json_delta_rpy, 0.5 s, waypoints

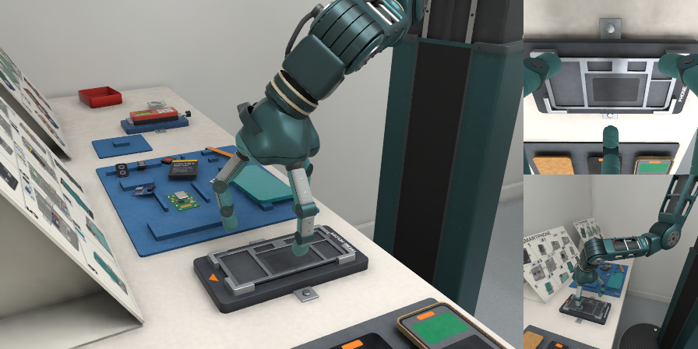R 433 87 62, 0 0 -100, -72 69 0, 99, tips 0 -58 153, 49 28 153, -50 29 153. Base. Camera 807 496 369, -59 -70 -40, -76 65 0

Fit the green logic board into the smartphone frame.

{"arm": {"position": {"x": 0.3, "y": 0.1, "z": 0.3}, "rotation": {"roll": 0.0, "pitch": 0.1, "yaw": 0.0}, "grip": 0.64, "thumb": {"thumb_x": 0.0, "thumb_y": -0.5, "thumb_z": -0.8}, "index": {"index_x": -2.1, "index_y": -1.6, "index_z": -0.1}, "middle": {"middle_x": 3.0, "middle_y": -2.1, "middle_z": 0.0}}, "base": {"forward": -0.1, "left": 0.0, "turn_left": 0.0}}
